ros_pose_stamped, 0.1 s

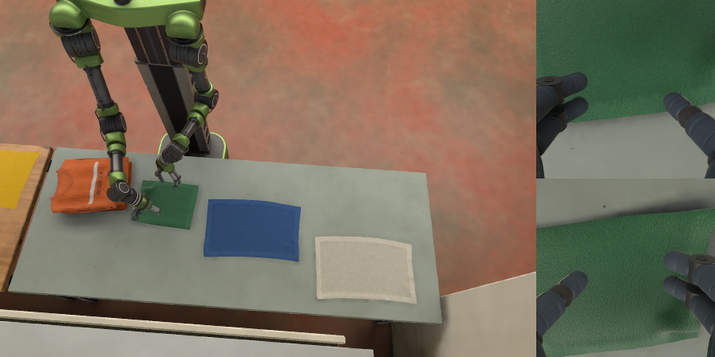R 605 28 892, 1 0 -100, -8 -100 0, 63, tips 0 -41 145, 12 39 146, -12 39 146. L 438 88 879, 39 3 -92, -25 -96 -14, 63, tips 0 41 146, 12 -39 146, -12 -39 146. Base. Camera 1124 628 2599, -40 -3 -91, -10 99 2
right_pose: {position: {x: 0.6053, y: 0.0280, z: 0.8917}, orientation: {x: 0.999, y: -0.038, z: 0.005, w: 0.001}}
right_gripper: {position: 0.0628}
right_thumb: {thumb_x: 0.0000, thumb_y: -0.0408, thumb_z: 0.1452}
right_index: {index_x: 0.0115, index_y: 0.0391, index_z: 0.1463}
right_middle: {middle_x: -0.0115, middle_y: 0.0391, middle_z: 0.1461}
left_pose: {position: {x: 0.4381, y: 0.0877, z: 0.8791}, orientation: {x: -0.970, y: 0.140, z: -0.194, w: 0.045}}
left_gripper: {position: 0.0628}
left_thumb: {thumb_x: 0.0000, thumb_y: 0.0407, thumb_z: 0.1456}
left_index: {index_x: 0.0115, index_y: -0.0391, index_z: 0.1462}
left_middle: {middle_x: -0.0115, middle_y: -0.0392, middle_z: 0.1463}
base: {forward: 0.0000, left: 0.0000, turn_left: 0.000}

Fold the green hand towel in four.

right_pose: {position: {x: 0.6096, y: 0.0594, z: 0.8795}, orientation: {x: 1.000, y: -0.016, z: 0.004, w: 0.000}}
right_gripper: {position: 0.0637}
right_thumb: {thumb_x: 0.0000, thumb_y: -0.0409, thumb_z: 0.1452}
right_index: {index_x: 0.0115, index_y: 0.0396, index_z: 0.1463}
right_middle: {middle_x: -0.0115, middle_y: 0.0398, middle_z: 0.1461}
left_pose: {position: {x: 0.4357, y: 0.0821, z: 0.8732}, orientation: {x: -0.984, y: 0.052, z: -0.172, w: 0.016}}
left_gripper: {position: 0.0642}
left_thumb: {thumb_x: 0.0000, thumb_y: 0.0414, thumb_z: 0.1456}
left_index: {index_x: 0.0115, index_y: -0.0398, index_z: 0.1462}
left_middle: {middle_x: -0.0115, middle_y: -0.0395, middle_z: 0.1463}
base: {forward: 0.0002, left: -0.0001, turn_left: 0.000}
